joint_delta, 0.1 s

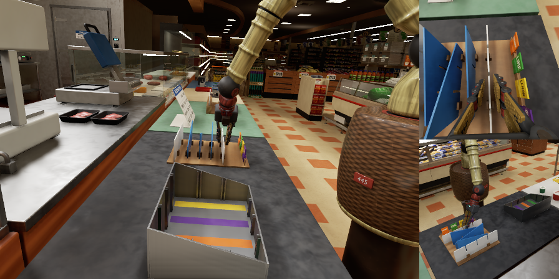R joints 47 41 33 80 -65 29 -54, 386 -558 74, -20 -45 -87, -92 40 0, 22. Torso joints 410. Camera 901 475 425, -38 -88 -30, -92 38 6

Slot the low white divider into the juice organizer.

R500510504491493498507478
